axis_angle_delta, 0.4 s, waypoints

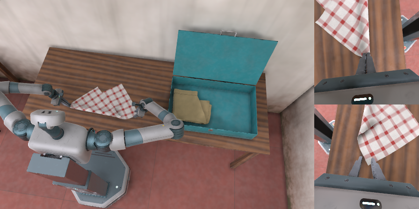R 438 -326 840, 1 41 -91, 100 -4 0, 35. L 436 227 839, 1 -31 -95, -100 -4 0, 4. Base. Camera -274 -590 2601, 42 5 -91, 14 -99 1

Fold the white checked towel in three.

right position: 0.3 -0.6 2.8; rotation: -0.92 0.07 -0.40 3.3; gripper: 4.3
left position: 0.0 0.0 0.0; gripper: 0.6
base: 0.0 0.0 0.0
